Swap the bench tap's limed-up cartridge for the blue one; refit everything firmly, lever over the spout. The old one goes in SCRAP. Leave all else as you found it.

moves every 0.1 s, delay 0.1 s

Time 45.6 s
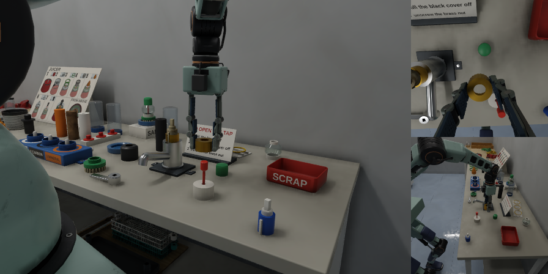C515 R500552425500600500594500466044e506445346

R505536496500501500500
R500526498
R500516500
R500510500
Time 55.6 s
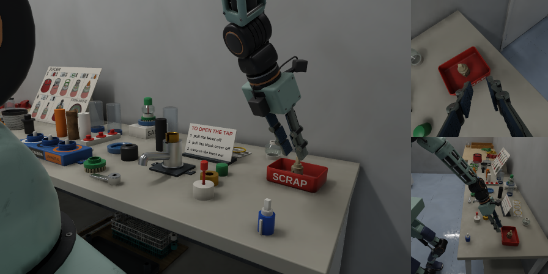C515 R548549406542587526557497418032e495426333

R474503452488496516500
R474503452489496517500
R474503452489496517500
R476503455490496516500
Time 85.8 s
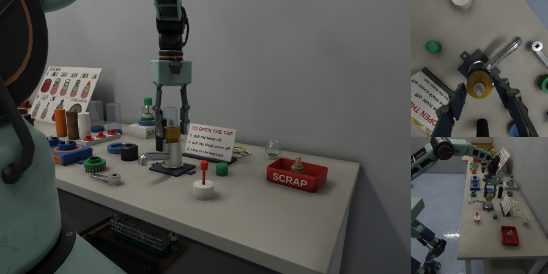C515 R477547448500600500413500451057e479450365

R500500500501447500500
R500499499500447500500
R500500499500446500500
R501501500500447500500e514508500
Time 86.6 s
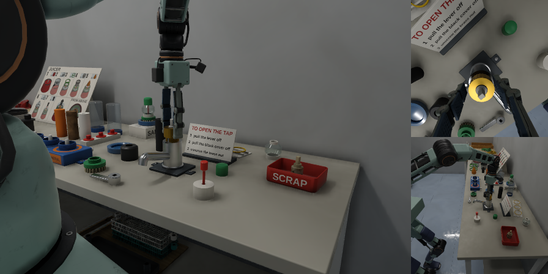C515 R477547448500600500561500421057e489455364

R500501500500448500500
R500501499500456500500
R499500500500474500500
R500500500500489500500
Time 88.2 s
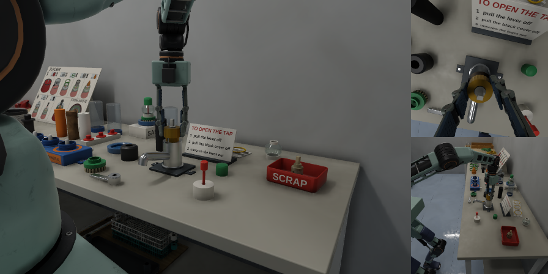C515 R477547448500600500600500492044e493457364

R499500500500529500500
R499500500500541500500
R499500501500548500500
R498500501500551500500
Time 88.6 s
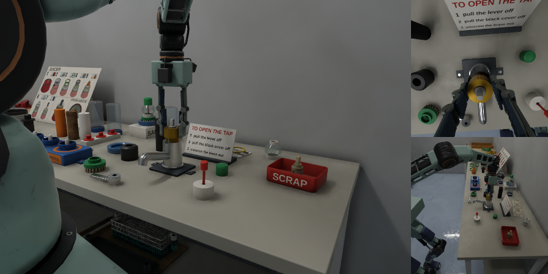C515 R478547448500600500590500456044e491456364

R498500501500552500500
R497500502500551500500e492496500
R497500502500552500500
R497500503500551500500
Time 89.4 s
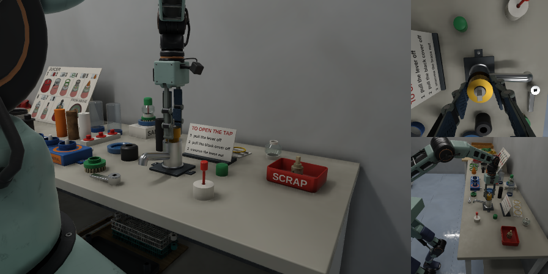C515 R478547447500600500457500410044e483450364

R497499506501552501500
R497499506501552500500
R497499507501553500500
R498499507502552500500
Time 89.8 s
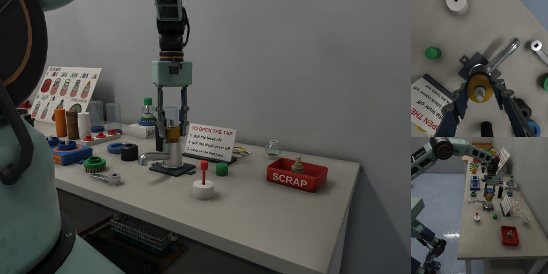C515 R478547446500600499406500466044e478449365

R498499507502552500500
R499499507502551499500
R499499507502552499500
R499499507501551499500
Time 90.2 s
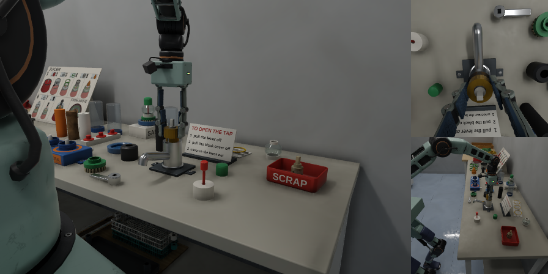C515 R477547446499600499410500543044e473448365

R500499507501552499500
R500499507501553499500
R500499506500551499500
R500499506500552499500
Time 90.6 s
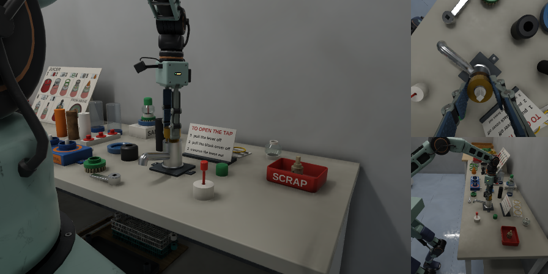C515 R477547447498600500457500590044e468447366

R500499505500552499500
R500499505500553499500
R500499504499551499500
R500499504499551499500
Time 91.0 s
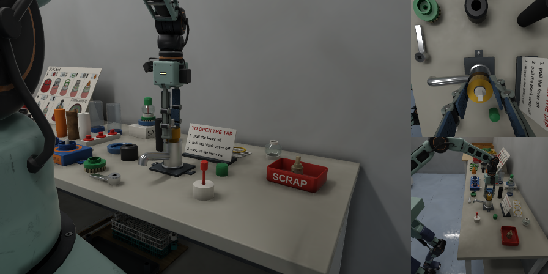C515 R477547447499600500542500591044e462447366

R500498503500551500500
R499498503500545500500
R499498503500540500500
R498498503500533500500
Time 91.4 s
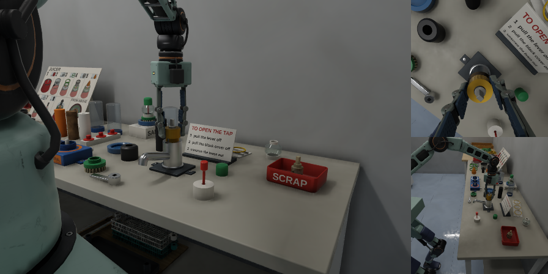C515 R478547447500600500592500538044e457449367

R498498502500528500500
R498498502500524500500
R497498502500520500500
R497498502500512500500
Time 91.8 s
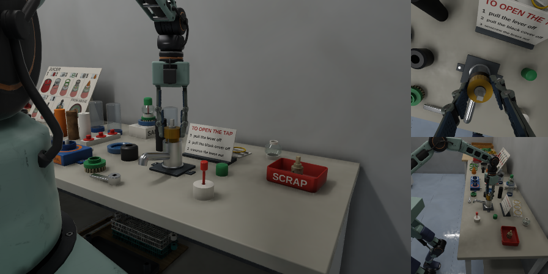C515 R478547448500600500600500496044e455450368

hold
hold
R498499501
R499500501500503500519
hold
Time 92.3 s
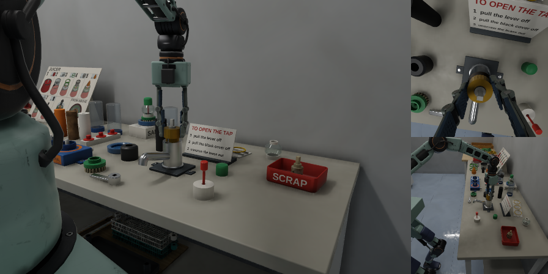C515 R478547448500600500599500487044e454450368

hold
hold
hold
hold
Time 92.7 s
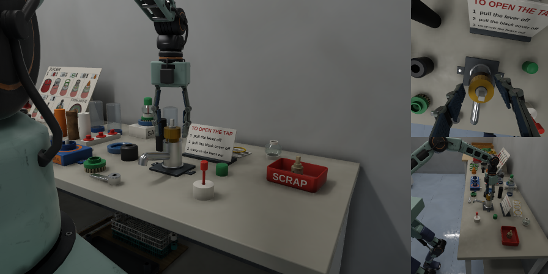C515 R478548448500600500599500485063e454450368

R500498499500499500500
R500491499500497500500
R500483500501495500500
R500472500501492500500
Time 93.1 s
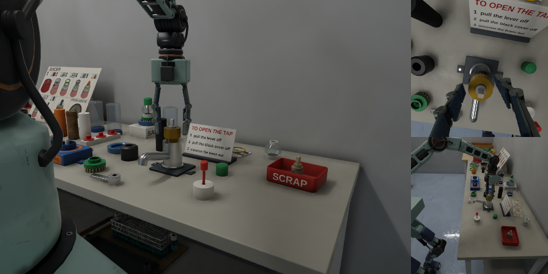C515 R478545448500600500599500488063e454449367

R499464500501490500500
R494467502503490500500
R488474505507490500500
R480485508512492501500
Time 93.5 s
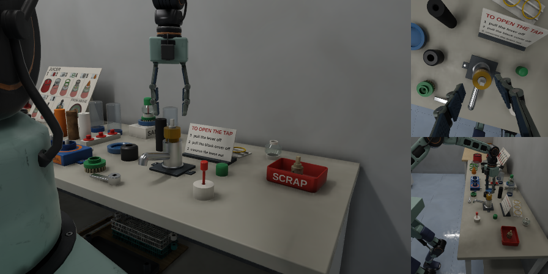C515 R477533448500600503600500500063e455443363

R476494509516495502500
R474502510518498501500
R472506510518499501500
R472509510518499502500
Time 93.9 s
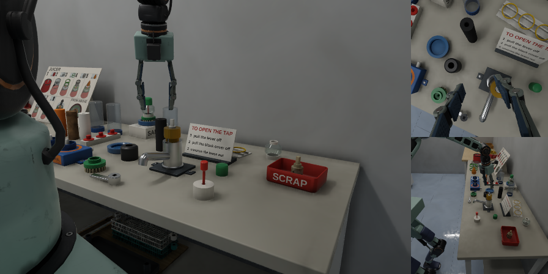C515 R465530452497596528600500509063e451433354

R474511510518499502510
R473514510518500502500
R472518511518500502500
R474524510518500502500
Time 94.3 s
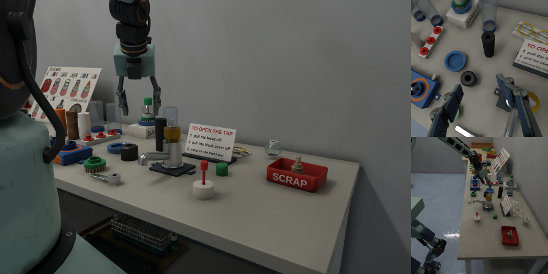C515 R453535456494585553599500510074e449427348

R476531509517500502500
R482536508514500501500e541522524
R486537506510500501500e534528527
R490530504506500502500e523525521
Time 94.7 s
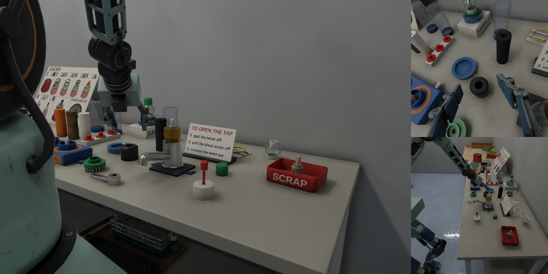C515 R444547460494572569599499510073e461432354

R497521502
R500511500
hold
R501500500
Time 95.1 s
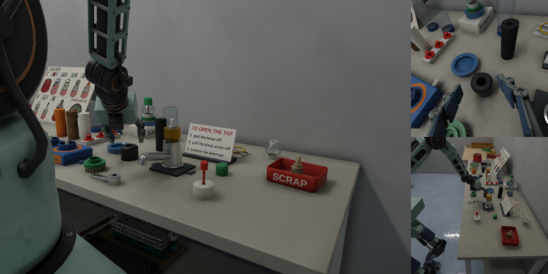C515 R441557461492568573599500510073e467440360

hold
R500502501
R500509505
R500516509
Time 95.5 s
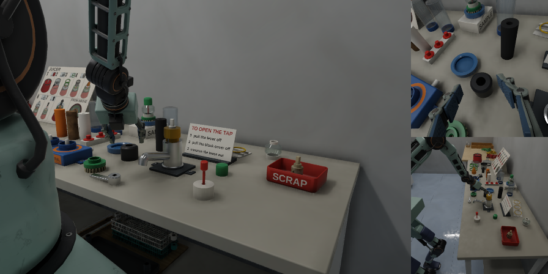C515 R442557461492568573599500510073e467440360

R500522512
R500523512
R500518509
R499511506501500500500
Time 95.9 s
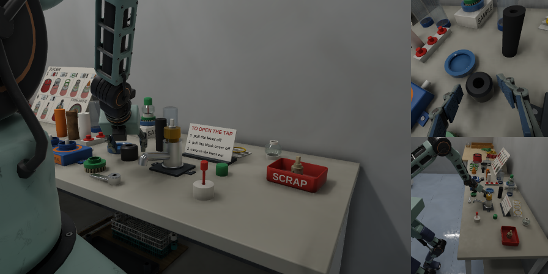C515 R442565465492568573599500510073e468448366

R500505503
hold
R500500500
hold
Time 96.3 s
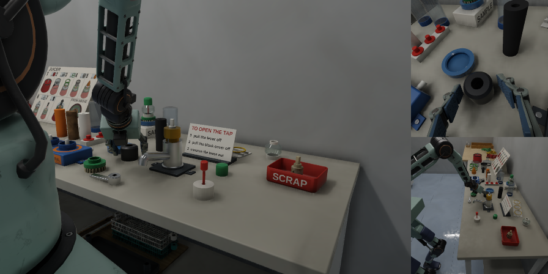C515 R441568467492568573599500510073e469451368

R499500500500500500468
hold
hold
hold
hold
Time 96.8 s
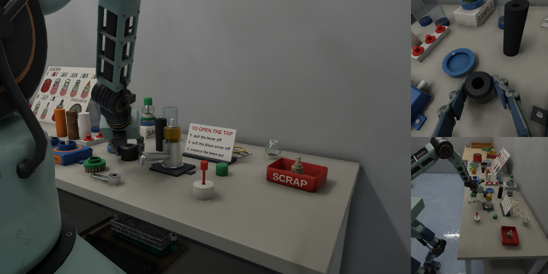C515 R441568467492568573599500510052e469451368

hold
hold
hold
hold
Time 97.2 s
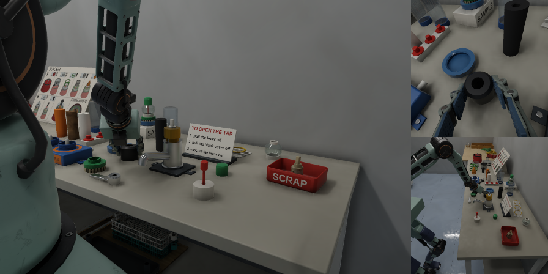C515 R441568467492568573599500510051e469451368

hold
R500492500
R501483500
R504471498500501500500
R508465496499502500500
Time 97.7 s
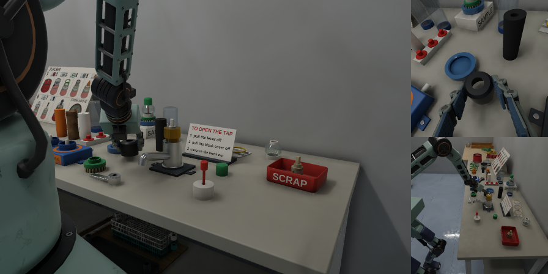C515 R442563467492568573599500510051e468449366

R517459493499504500500e490467476
R524458489499506500500e491466472
R530461486500507500500e493469471
R534464485500508500500e493472471
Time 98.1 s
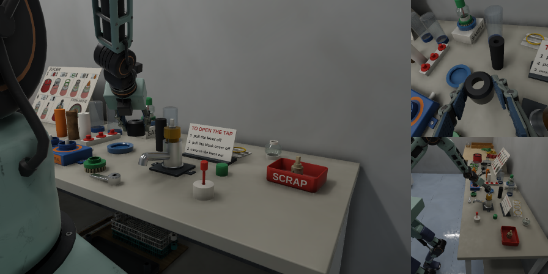C515 R450546463497568573600501503051e466435356

R536467484500509500500
R537470484500509500500
R535475485500508500500
R530482487500507499500
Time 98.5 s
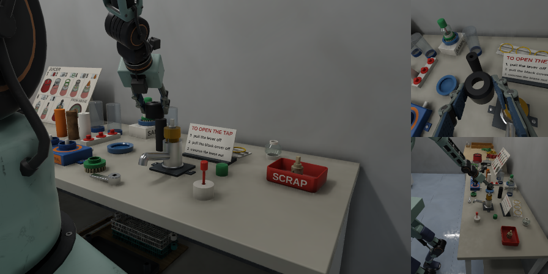C515 R465532456506568573600501491051e464424344

R522492490500505499500
R514500494500504500500
R507503497
hold
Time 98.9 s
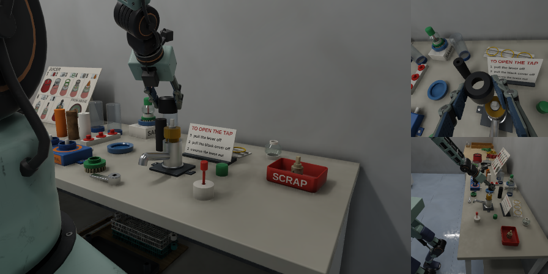C515 R474529452511568573599501484051e464421339

hold
R500500500
R501500499
R505501490
R508502482500500499500
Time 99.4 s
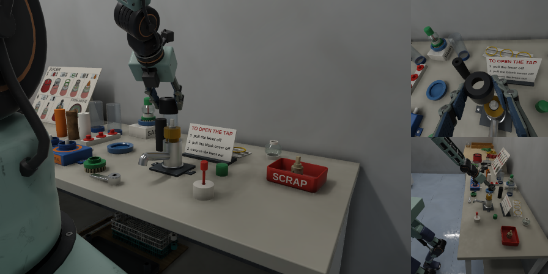C515 R474529452512568572599501483051e464421339

R507507482
R505514489
R503518495
R501518499
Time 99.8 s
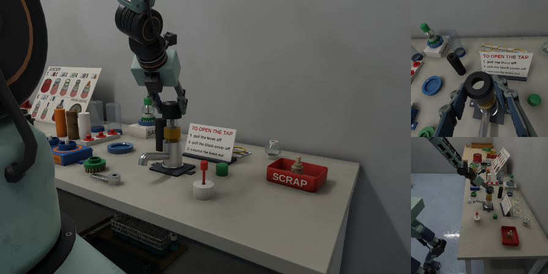C515 R477533445512568573599500484051e470420336

R500517500
R500515500
R500509499
hold
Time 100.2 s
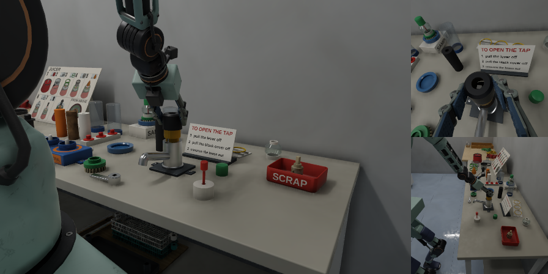C515 R477539445512568573599500484051e473423341

R500500500
hold
R500501500
R500508500
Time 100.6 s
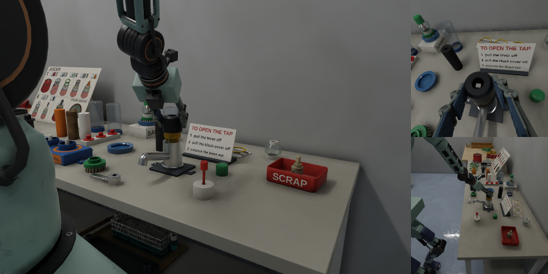C515 R477541445512568573599500484051e474424341

R500515500
R500517500
R500515500e503508510
R500511500
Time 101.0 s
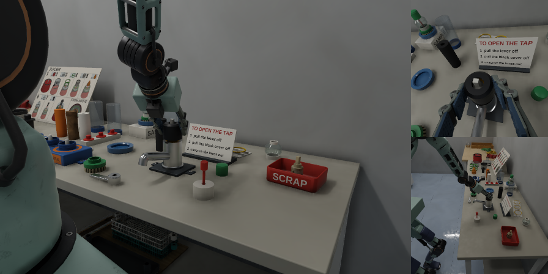C515 R477547445512568573599500483051e476427345

R501510500
R501513500
R501515500
R501515500
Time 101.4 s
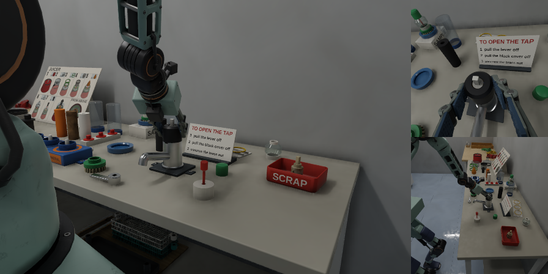C515 R477547445512567574599500484051e477428346

hold
hold
R501510500
R501505500
R501501500
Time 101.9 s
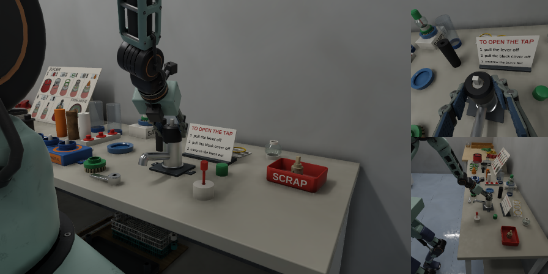C515 R477547445512566574599500484051e477428346

R500497500
R500496500
hold
hold
